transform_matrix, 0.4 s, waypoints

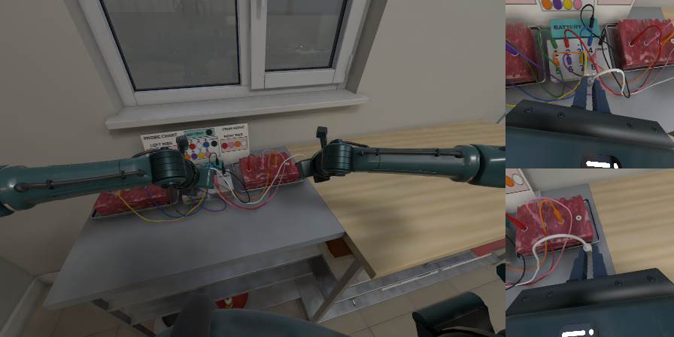R 523 -310 132, 69 -16 -71, -7 -99 16, 11. L 544 22 132, 60 -22 -77, -34 -94 0, 11. Base. Head -14 39. Camera 112 -21 514, 75 -19 -63, -25 -97 0
right matrix: 0.722 -0.068 0.689 0.523 0.060 -0.985 -0.160 -0.310 0.690 0.157 -0.707 0.132; gripper: 0.011
left matrix: 0.721 -0.345 0.601 0.544 -0.267 -0.939 -0.218 0.022 0.640 -0.003 -0.769 0.132; gripper: 0.011
base: 0.000 0.000 0.000
head: -0.249 0.679

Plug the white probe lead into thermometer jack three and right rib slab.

right matrix: 0.717 -0.088 0.692 0.603 -0.060 -0.996 -0.065 -0.308 0.695 0.005 -0.719 0.132; gripper: 0.000
left matrix: 0.719 -0.343 0.605 0.639 -0.260 -0.939 -0.224 0.023 0.645 0.004 -0.764 0.143; gripper: 0.000
